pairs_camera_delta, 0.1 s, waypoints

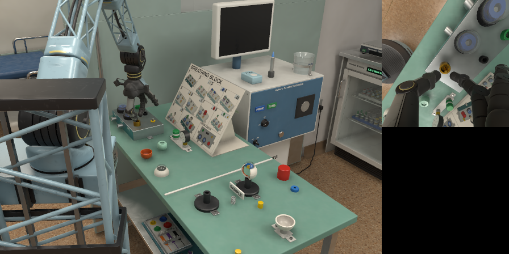R -236 -56 1650, 0 86 52, 42 -47 78, 20, tips 0 -23 176, 30 116 165, 0 21 178, -30 116 164. Base. Camera 790, 0 -89 -45

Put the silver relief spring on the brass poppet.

position x=+43 y=-6 z=-64 rotation rx=+0.2 ry=-4.5 rz=-2.3 grip=+4 thumb thumb_x=+0 thumb_y=-2 thumb_z=+0 index index_x=+0 index_y=+9 index_z=-8 middle middle_x=+0 middle_y=+2 middle_z=+0 ring ring_x=+0 ring_y=+7 ring_z=-5 | base forward=+0 left=+0 turn_left=+0.0
